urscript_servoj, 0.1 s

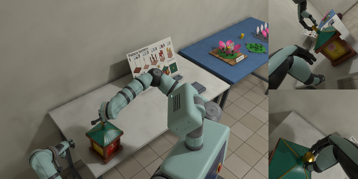R joints 114 27 -83 91 119 -125 161, 509 23 233, -1 0 -100, 84 -54 0, 26, tips 13 19 105, 18 58 105, 3 57 105. L joints 47 40 0 84 128 -111 -16, 550 224 176, 7 -33 -94, -19 92 -34, 40, tips 13 -13 104, 18 -65 105, 4 -65 105. Torso joints 219. Base. Camera -89 597 1167, 44 -61 -66, -80 -60 2
servoj([1.9935, 0.4787, -1.4452, 1.5871, 2.0712, -2.1807, 2.8172]) # right
rq_move(172) # right
set_thumb([0.013, 0.019, 0.105]) # right
set_index([0.018, 0.058, 0.105]) # right
set_middle([0.003, 0.057, 0.105]) # right
servoj([0.8284, 0.6995, 0.0053, 1.4623, 2.2310, -1.9357, -0.2796]) # left
rq_move(129) # left
set_thumb([0.013, -0.013, 0.104]) # left
set_index([0.018, -0.065, 0.105]) # left
set_middle([0.004, -0.065, 0.105]) # left
set_torso([0.219])
set_base([0.000, 0.000, 0.0000])

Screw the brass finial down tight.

servoj([1.8165, 0.5717, -1.2574, 1.7495, 1.7921, -2.0644, 2.3732]) # right
rq_move(152) # right
set_thumb([0.012, 0.015, 0.104]) # right
set_index([0.018, 0.062, 0.105]) # right
set_middle([0.003, 0.061, 0.105]) # right
rq_move(130) # left
set_index([0.018, -0.066, 0.105]) # left
